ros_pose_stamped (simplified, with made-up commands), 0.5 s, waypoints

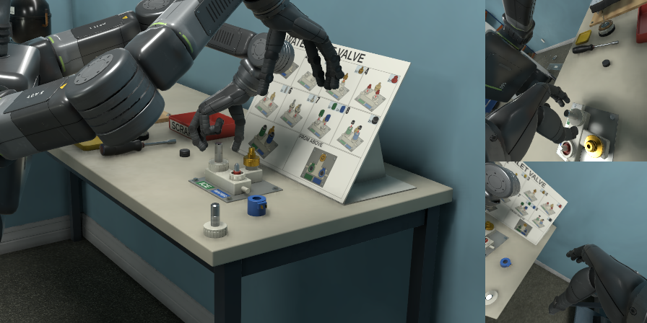R 541 -221 281, 0 0 -100, 92 38 0, 96, tips 15 -12 123, 21 106 124, 4 106 125, -13 107 122, -28 104 102. L 465 115 83, 0 0 -100, 94 -34 0, 51, tips 15 -13 124, 24 -80 125, 6 -80 125, -10 -40 65, -22 -40 58. Camera 261 -1452 564, 15 94 -31, 99 -16 1
right_pose: {position: {x: 0.5413, y: -0.2208, z: 0.2815}, orientation: {x: -0.556, y: -0.831, z: -0.001, w: 0.001}}
right_gripper: {position: 0.0960}
right_thumb: {thumb_x: 0.0150, thumb_y: -0.0120, thumb_z: 0.1231}
right_index: {index_x: 0.0211, index_y: 0.1056, index_z: 0.1242}
right_middle: {middle_x: 0.0040, middle_y: 0.1063, middle_z: 0.1253}
right_ring: {ring_x: -0.0125, ring_y: 0.1067, ring_z: 0.1216}
right_little: {little_x: -0.0281, little_y: 0.1044, little_z: 0.1022}
left_pose: {position: {x: 0.4653, y: 0.1148, z: 0.0834}, orientation: {x: -0.818, y: -0.576, z: 0.001, w: 0.002}}
left_gripper: {position: 0.0513}
left_thumb: {thumb_x: 0.0152, thumb_y: -0.0135, thumb_z: 0.1244}
left_index: {index_x: 0.0238, index_y: -0.0797, index_z: 0.1253}
left_middle: {middle_x: 0.0061, middle_y: -0.0799, middle_z: 0.1254}
left_ring: {ring_x: -0.0100, ring_y: -0.0403, ring_z: 0.0652}
left_little: {little_x: -0.0218, little_y: -0.0396, little_z: 0.0585}

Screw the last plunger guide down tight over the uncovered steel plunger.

right_pose: {position: {x: 0.5412, y: -0.2208, z: 0.2820}, orientation: {x: -0.556, y: -0.831, z: -0.001, w: 0.000}}
left_pose: {position: {x: 0.4528, y: 0.0298, z: 0.1184}, orientation: {x: -0.630, y: -0.777, z: 0.000, w: 0.003}}
left_gripper: {position: 0.0514}
left_thumb: {thumb_x: 0.0155, thumb_y: -0.0133, thumb_z: 0.1244}
left_index: {index_x: 0.0238, index_y: -0.0795, index_z: 0.1253}
left_middle: {middle_x: 0.0061, middle_y: -0.0802, middle_z: 0.1253}
left_ring: {ring_x: -0.0100, ring_y: -0.0402, ring_z: 0.0659}
left_little: {little_x: -0.0215, little_y: -0.0397, little_z: 0.0587}
